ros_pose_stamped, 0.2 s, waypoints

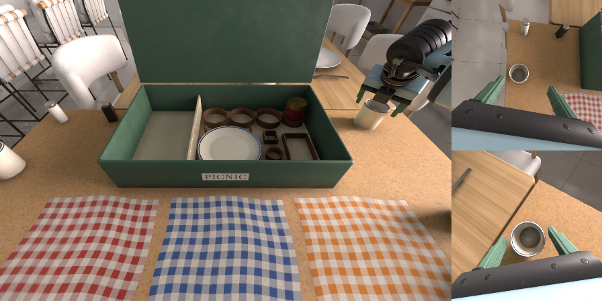R 705 -440 70, 35 -34 -87, -70 -71 -1, 84. L 486 533 183, 46 -10 -88, -18 -98 2, 88. Base. Head 0 48. Camera 242 0 390, 67 0 -74, 0 -100 0
right_pose: {position: {x: 0.7046, y: -0.4396, z: 0.0705}, orientation: {x: 0.895, y: -0.368, z: 0.234, w: 0.091}}
right_gripper: {position: 0.0844}
left_pose: {position: {x: 0.4861, y: 0.5327, z: 0.1826}, orientation: {x: 0.967, y: -0.085, z: 0.239, w: 0.030}}
left_gripper: {position: 0.0884}
base: {forward: 0.0000, left: 0.0000, turn_left: 0.000}
head: {pan: -0.002, tilt: 0.839}

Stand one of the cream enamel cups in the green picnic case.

right_pose: {position: {x: 0.7046, y: -0.4396, z: 0.0615}, orientation: {x: 0.895, y: -0.368, z: 0.234, w: 0.091}}
left_pose: {position: {x: 0.4860, y: 0.5327, z: 0.1826}, orientation: {x: 0.967, y: -0.084, z: 0.239, w: 0.030}}
base: {forward: 0.0000, left: -0.0002, turn_left: 0.000}
